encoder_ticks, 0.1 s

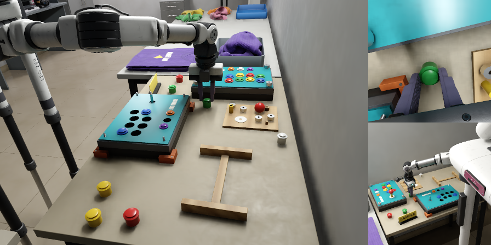R joints 10 97 -105 84 -82 76 -27, 745 288 38, 0 -1 -100, 99 15 0, 28. Torso joints 610. Base. Camera 1004 -554 480, -33 78 -52, 93 35 -7
2164,3151,852,2999,1119,2918,1742,28,610,0,0,2048

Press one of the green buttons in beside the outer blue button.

2164,3151,852,2998,1119,2918,1742,1,610,0,0,2048
